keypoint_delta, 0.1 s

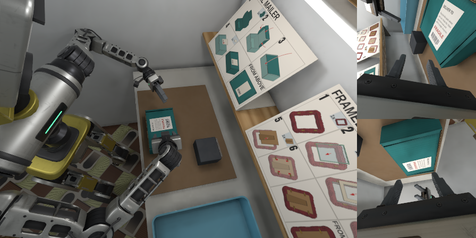R 4 678 280, -9 74 66, -98 4 -18, 70. L -3 693 486, 58 34 -74, -8 93 37, 50. Base. Camera 865, 9 88 47, 100 -10 0

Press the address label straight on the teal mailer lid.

R503496494499501499499501499 L500500500500500500500500500 B500500500
